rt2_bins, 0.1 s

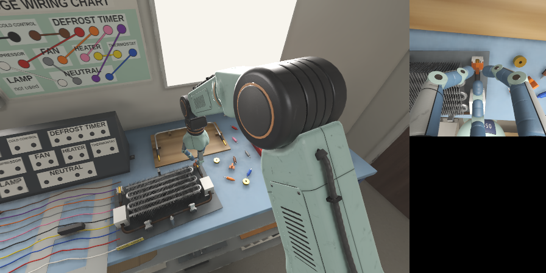R 508 74 70, 1 1 -100, -42 -91 -1, 19, tips 0 -16 147, 15 9 147, -16 9 147. Base. Camera 54 185 633, 69 -22 -69, -30 -95 0

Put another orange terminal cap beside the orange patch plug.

0 127 128 123 128 128 128 237 128 130 128 127 127 128 130 127 129 128 128 128
